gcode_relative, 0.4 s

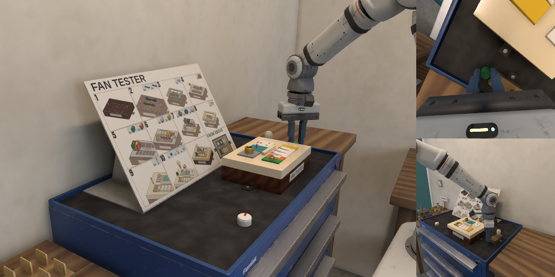R 494 -164 42, 0 0 -100, 69 72 0, 19. Camera 48 828 389, 59 -75 -30, -78 -62 1

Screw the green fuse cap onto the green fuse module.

G91 G1 X-15.1 Y82.5 Z57.2 A0.0 B0.2 C14.0 S11.3
